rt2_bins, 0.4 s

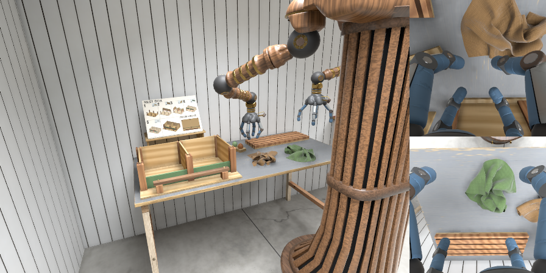R 481 -221 278, 0 0 -100, 72 69 0, 180, tips 0 -99 179, 100 0 179, 0 100 179, -100 0 179. L 678 164 168, 0 0 -100, -72 -69 0, 69, tips 0 45 179, 44 0 179, 0 -44 179, -45 0 179. Base. Camera -762 952 683, 92 -27 -30, -30 -95 -7

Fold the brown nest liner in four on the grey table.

0 128 128 128 128 128 128 19 128 128 128 128 128 128 128 128 128 128 128 128 128 128 127 128 128 118 181 128 123 128 124 128 128 128 132 128 133 128 128 128 128 128
